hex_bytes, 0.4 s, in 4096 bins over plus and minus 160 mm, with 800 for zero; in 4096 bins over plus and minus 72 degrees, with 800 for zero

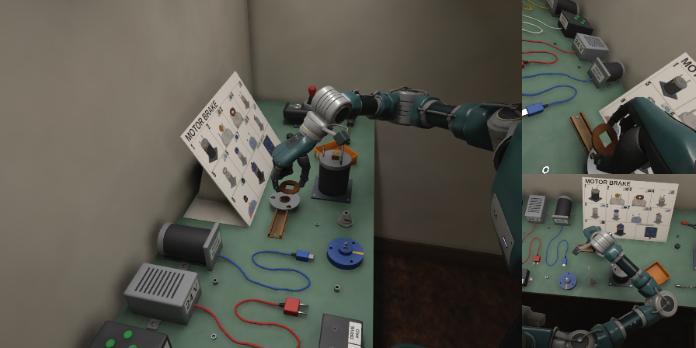R 49 567 716, 0 100 -1, -96 -1 -26, 30, tips 15 16 124, 15 77 125, 7 45 63, -10 41 57, -22 41 52. Base. Camera 682, -2 59 80, 100 4 0

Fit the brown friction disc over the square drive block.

61142958E7F97FE7F4D89800800800800800800800800800800800800800800800800800800
